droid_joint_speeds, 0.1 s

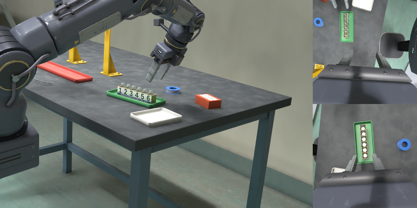R joints 9 59 19 52 -9 72 91, 638 -132 95, -2 47 -88, 100 5 0, 46. L joints -24 32 -18 81 13 68 93, 514 85 212, 0 -38 -93, -100 1 0, 70. Torso joints 495. Camera -438 -1006 433, 75 60 -30, 64 -76 7

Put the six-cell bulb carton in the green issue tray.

[-0.02, -0.16, -0.01, -0.14, 0.04, 0.27, 0.00, 0.31, 0.00, 0.00, 0.00, 0.00, 0.00, 0.00, 0.00, 0.36, 0.000]
